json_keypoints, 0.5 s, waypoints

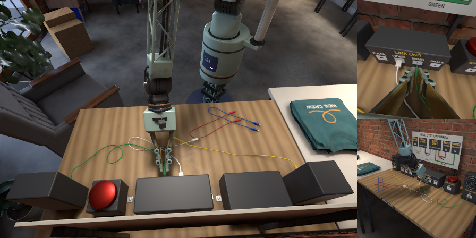R 855 344 75, 43 49 -76, 75 -66 0, 10. Camera 982 574 770, -40 -42 -82, -71 70 -1
{"arm": {"points": [803.6, 285.0, 165.8, 843.6, 353.6, 74.6, 866.1, 333.8, 74.6]}}

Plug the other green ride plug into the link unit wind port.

{"arm": {"points": [809.7, 294.0, 165.9, 854.0, 358.3, 74.3, 869.1, 344.7, 74.3]}}
